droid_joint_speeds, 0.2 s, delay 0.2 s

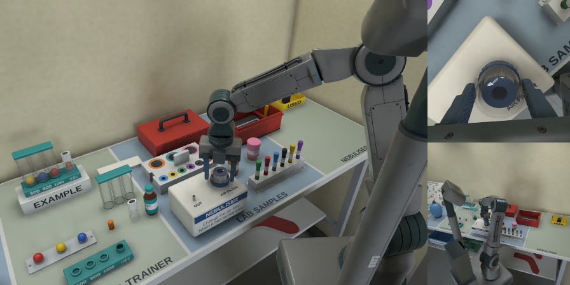R joints -11 23 61 109 -23 61 -89, 283 385 121, 0 1 -100, -17 -99 -1, 61. Torso joints 411. Camera -427 446 736, 82 -5 -57, -5 -100 1

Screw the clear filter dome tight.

[0.28, 0.32, 0.51, 0.03, -0.41, 0.19, -1.81, 0.45, 0.000]
